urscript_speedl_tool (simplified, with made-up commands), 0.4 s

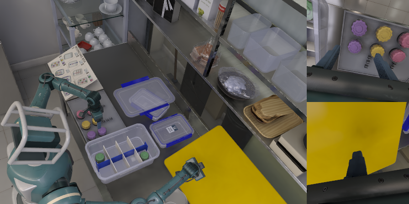R 403 1355 711, 45 76 46, -48 -22 85, 0. L -185 1363 983, 2 100 -1, -50 1 86, 80. Base. Camera 1508, 9 76 65, 99 -11 0

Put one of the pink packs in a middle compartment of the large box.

right: speedl(in_tool([0.000, 0.000, 0.000, 0.00, 0.00, 0.00]), a=5)
right: rq_move(255)
left: speedl(in_tool([0.022, 0.216, 0.049, 0.00, 0.00, 0.00]), a=5)
left: rq_move(71)
set_base([0.000, 0.000, 0.000])
